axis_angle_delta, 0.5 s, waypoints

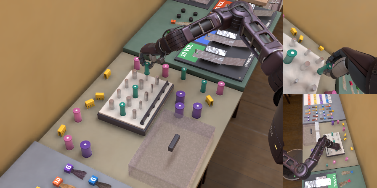R 524 -378 124, 8 -10 -99, 83 -54 13, 15, tips 13 25 105, 20 52 105, 5 53 106, -9 35 47, -18 35 43. Base. Camera 492 725 1049, 4 -71 -70, -100 -4 -1

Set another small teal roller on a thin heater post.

position: 0.0 0.0 -3.5; rotation: 0.16 -0.98 -0.09 0.1; gripper: 0.0; thumb: 0.1 1.5 -0.4; index: -0.1 -0.5 -0.2; middle: 0.0 -0.9 -0.4; ring: 0.0 0.0 0.0; little: 0.0 0.0 0.0
base: 0.0 0.0 0.0
